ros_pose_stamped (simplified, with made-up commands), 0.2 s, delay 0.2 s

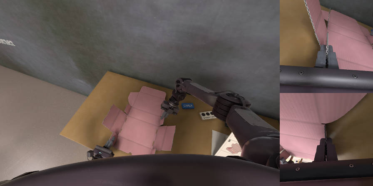R 427 -186 43, -38 41 -83, -38 -89 -27, 2. L 310 154 50, 86 -44 -25, -37 -89 27, 2. Base. Camera 126 -4 803, 57 -4 -82, -7 -100 0
right_pose: {position: {x: 0.4273, y: -0.1859, z: 0.0426}, orientation: {x: -0.944, y: 0.155, z: 0.228, w: 0.181}}
right_gripper: {position: 0.0022}
left_pose: {position: {x: 0.3105, y: 0.1541, z: 0.0499}, orientation: {x: 0.787, y: -0.073, z: 0.570, w: 0.226}}
left_gripper: {position: 0.0022}
base: {forward: 0.0000, left: 0.0000, turn_left: 0.000}

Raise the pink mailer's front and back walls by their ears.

right_pose: {position: {x: 0.4245, y: -0.1824, z: 0.0510}, orientation: {x: -0.964, y: 0.165, z: 0.168, w: 0.126}}
right_gripper: {position: 0.0002}
left_pose: {position: {x: 0.3172, y: 0.1447, z: 0.0548}, orientation: {x: 0.834, y: -0.106, z: 0.513, w: 0.174}}
left_gripper: {position: 0.0000}
base: {forward: -0.0001, left: -0.0001, turn_left: 0.000}
